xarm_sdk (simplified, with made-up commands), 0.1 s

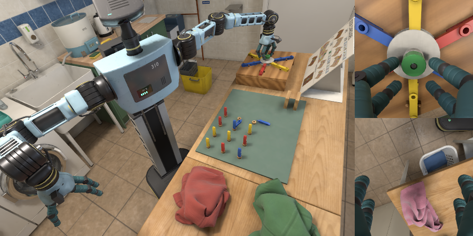R 361 -440 258, 0 0 -100, 0 100 0, 112, tips 19 -66 131, 19 66 131, -19 66 131, -19 -66 131. L 131 771 127, 0 0 -100, -12 -99 0, 37, tips 18 27 131, 19 -27 131, -19 -25 131, -19 25 131. Base. Camera 802 -257 776, -66 32 -68, 58 79 -19
right.set_servo_cartesian([360.5, -439.5, 258.3, -180.0, -0.1, -180.0])
right.set_gripper_position(850)
right.move_thumb(18.6, -65.9, 131.1)
right.move_index(18.6, 65.7, 131.2)
right.move_middle(-18.6, 65.7, 131.2)
right.move_ring(-18.6, -65.7, 131.2)
left.set_servo_cartesian([131.4, 771.2, 126.7, 179.7, 0.0, -7.2])
left.set_gripper_position(283)
left.move_thumb(18.4, 26.6, 131.2)
left.move_index(18.6, -26.8, 131.3)
left.move_middle(-18.6, -25.0, 130.9)
left.move_ring(-18.6, 25.1, 131.0)
base.move(0.0, 0.0, 0.0)

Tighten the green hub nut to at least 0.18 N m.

right.set_servo_cartesian([360.3, -439.7, 258.2, -180.0, -0.1, -180.0])
left.set_servo_cartesian([132.3, 763.2, 126.9, 179.7, 0.1, 15.7])
left.set_gripper_position(278)
left.move_thumb(18.4, 26.4, 131.2)
left.move_index(18.6, -26.7, 131.3)
left.move_middle(-18.6, -25.9, 131.0)
left.move_ring(-18.6, 25.9, 131.2)
base.move(0.0, 0.1, 0.0)
